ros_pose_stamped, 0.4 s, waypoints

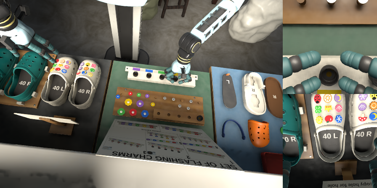R 465 -210 240, 0 0 -100, 0 100 0, 112, tips 19 -66 131, 19 66 131, -19 66 131, -19 -66 131. L 378 356 33, 33 2 -94, 5 -100 -1, 20, tips 19 19 109, 19 -18 108, -19 -19 109, -19 19 109. Base. Camera 735 189 710, -36 1 -93, -15 99 6
right_pose: {position: {x: 0.4653, y: -0.2103, z: 0.2396}, orientation: {x: 0.000, y: -1.000, z: 0.000, w: 0.001}}
right_gripper: {position: 0.1117}
right_thumb: {thumb_x: 0.0186, thumb_y: -0.0659, thumb_z: 0.1312}
right_index: {index_x: 0.0186, index_y: 0.0657, index_z: 0.1312}
right_middle: {middle_x: -0.0186, middle_y: 0.0657, middle_z: 0.1312}
right_ring: {ring_x: -0.0186, ring_y: -0.0657, ring_z: 0.1312}
left_pose: {position: {x: 0.3782, y: 0.3557, z: 0.0335}, orientation: {x: -0.985, y: -0.022, z: -0.170, w: 0.008}}
left_gripper: {position: 0.0201}
left_thumb: {thumb_x: 0.0186, thumb_y: 0.0188, thumb_z: 0.1088}
left_index: {index_x: 0.0186, index_y: -0.0175, index_z: 0.1082}
left_middle: {middle_x: -0.0186, middle_y: -0.0188, middle_z: 0.1086}
left_ring: {ring_x: -0.0186, ring_y: 0.0187, ring_z: 0.1089}
base: {forward: 0.0000, left: 0.0000, turn_left: 0.000}

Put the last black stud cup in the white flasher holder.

right_pose: {position: {x: 0.4656, y: -0.2102, z: 0.2395}, orientation: {x: 0.000, y: -1.000, z: 0.000, w: 0.001}}
left_pose: {position: {x: 0.3797, y: 0.3575, z: 0.0429}, orientation: {x: -0.986, y: -0.023, z: -0.168, w: 0.005}}
left_gripper: {position: 0.0284}
left_thumb: {thumb_x: 0.0186, thumb_y: 0.0219, thumb_z: 0.1090}
left_index: {index_x: 0.0186, index_y: -0.0219, index_z: 0.1090}
left_middle: {middle_x: -0.0186, middle_y: -0.0225, middle_z: 0.1087}
left_ring: {ring_x: -0.0186, ring_y: 0.0224, ring_z: 0.1091}
base: {forward: 0.0000, left: -0.0001, turn_left: 0.000}
